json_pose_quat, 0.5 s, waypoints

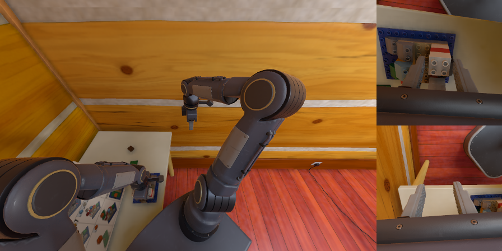R 362 -380 1034, 0 0 -100, -78 63 0, 43. L 307 -32 830, 0 0 -100, -76 65 0, 43. Base. Camera 31 -56 1524, 50 -46 -73, -68 -74 0
{"right": {"position": [0.362, -0.380, 1.034], "rotation": [0.000, -0.433, 0.901, 0.002], "gripper": 0.043}, "left": {"position": [0.307, -0.032, 0.830], "rotation": [0.000, -0.416, 0.909, 0.001], "gripper": 0.043}, "base": [0.000, 0.000, 0.000]}

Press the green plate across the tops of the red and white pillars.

{"right": {"rotation": [0.000, -0.437, 0.899, 0.001]}, "left": {"position": [0.321, -0.032, 0.862], "rotation": [0.000, -0.417, 0.909, -0.002], "gripper": 0.083}}
